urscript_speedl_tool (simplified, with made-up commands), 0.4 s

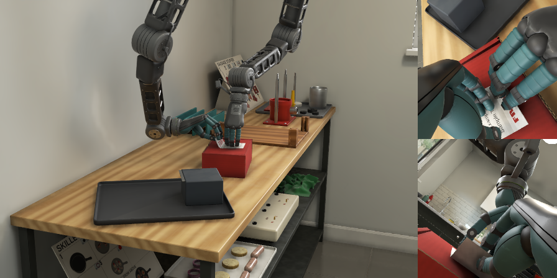R 38 479 1872, 79 59 -15, 59 -81 -3, 0, tips 16 37 124, 21 52 125, 4 51 125, -13 48 122. L 78 490 1872, -2 93 37, 17 -36 92, 23, tips 15 -26 124, 21 -65 124, 4 -65 124, -12 -67 121. Base. Camera 589, 0 25 97, 100 -1 0

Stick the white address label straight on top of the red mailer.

right: speedl(in_tool([0.000, -0.005, -0.015, 0.00, 0.00, 0.00]), a=5)
right: rq_move(210)
right: set_thumb([-0.002, -0.022, 0.001])
right: set_index([0.000, 0.020, 0.000])
right: set_middle([0.000, 0.021, 0.000])
right: set_ring([0.000, 0.026, 0.000])
left: speedl(in_tool([0.000, 0.000, 0.000, 0.00, 0.00, 0.00]), a=5)
left: rq_move(164)
left: set_thumb([0.000, 0.000, 0.000])
left: set_index([0.001, -0.004, 0.003])
left: set_middle([-0.001, -0.005, 0.001])
left: set_ring([0.000, -0.003, 0.001])
set_base([0.000, 0.000, 0.000])
